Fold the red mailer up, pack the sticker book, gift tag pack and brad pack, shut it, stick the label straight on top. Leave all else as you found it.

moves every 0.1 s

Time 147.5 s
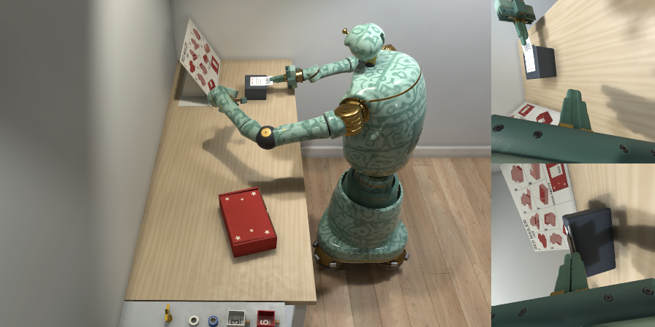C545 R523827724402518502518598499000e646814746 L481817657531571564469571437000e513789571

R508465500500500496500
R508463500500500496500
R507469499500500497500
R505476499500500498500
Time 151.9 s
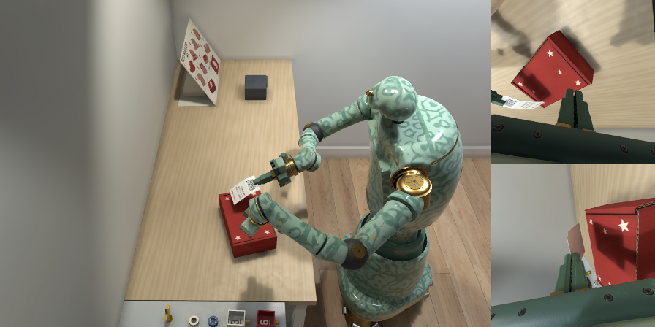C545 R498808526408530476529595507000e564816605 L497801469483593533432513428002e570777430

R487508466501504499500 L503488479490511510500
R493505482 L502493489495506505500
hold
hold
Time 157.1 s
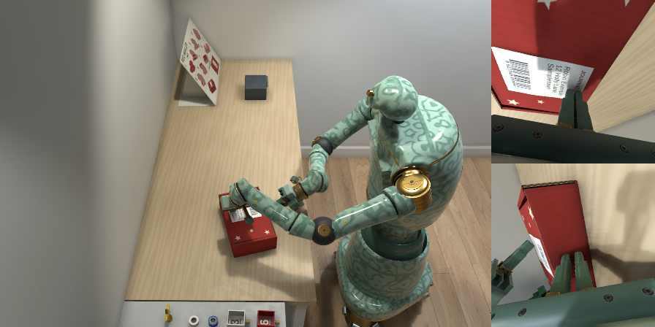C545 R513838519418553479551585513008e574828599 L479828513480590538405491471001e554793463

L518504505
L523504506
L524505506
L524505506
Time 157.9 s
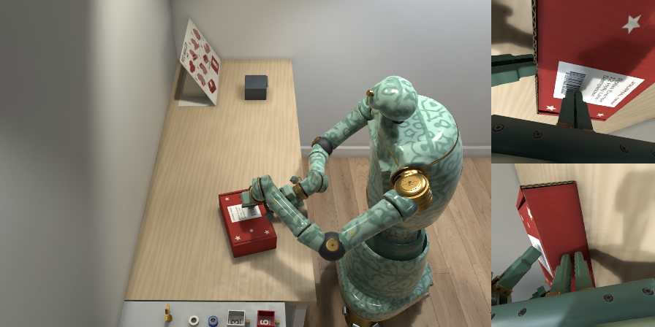C545 R513838519418553479551585513008e574828599 L497829518479590538405491470001e560798452

L523504506
L515503504
hold
L503503501
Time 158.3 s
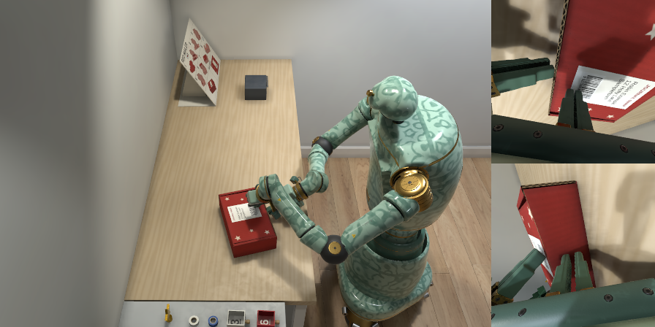C545 R513838519418553479551585513008e574828599 L501829519480590538405491470001e561799449

hold
R501499501500500500532 L502500500
R508495509500500498500 L502485498
R515487518501500496500 L503468493500499499538
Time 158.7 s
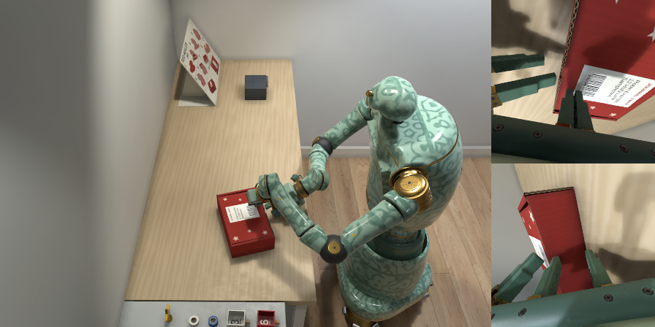C545 R515837521419555479553584514040e574828600 L502825519481590538405492471002e561798449

R513479528502500493500 L508465477500496498500
R503472535502500491500e498498513 L514474460499493497500
R497469537503500490500 L517482449499492496500
R496468538503500490500 L519486447499491496500
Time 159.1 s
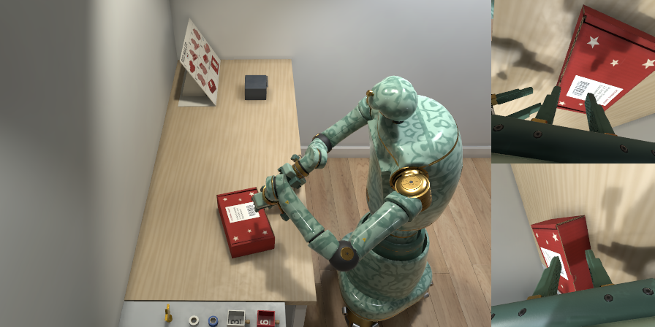C545 R516825536427565481563576517040e575828604 L508815502480591535408495461040e566790437

R497467538503500490500 L520487446498491496500
R497468537503500490500 L519487446498491496500
R497472531503500491500 L519487446499491496500
R497479524502501493500 L519488448499491496500
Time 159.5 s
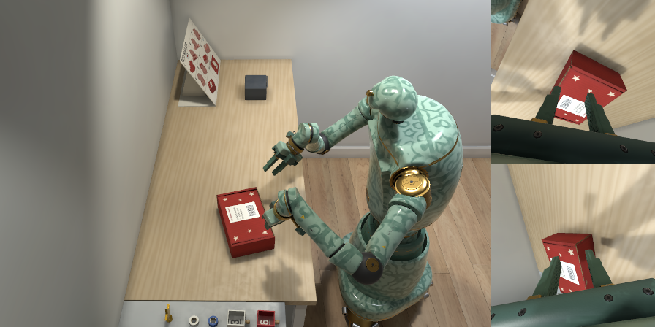C545 R514813550436575483572566519040e572826602 L516809479480593531414499449040e579783422

R498488514 L516490455499493496500
R500495506501500499500 L512492465499495496500
L507496481499497498500
L503498493
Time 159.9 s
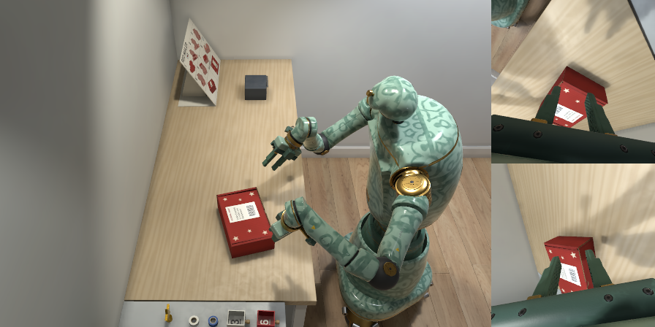C545 R514811553437576483574565520040e571825600 L521806467481594529417501444040e588780416

R500500500
hold
hold
hold
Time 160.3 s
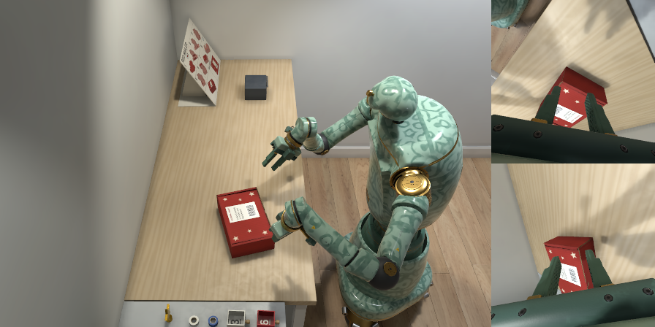C545 R514811553437576484574565520040e571825600 L521806467482594529417501444040e588779416

hold
hold
hold
hold
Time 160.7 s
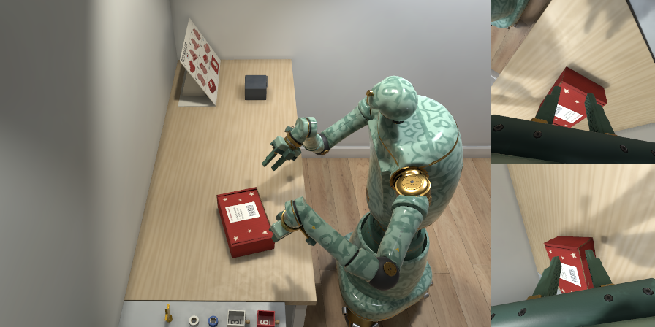C545 R514811553437576484574565520040e571825600 L521806467482594529417501444040e588779416

done
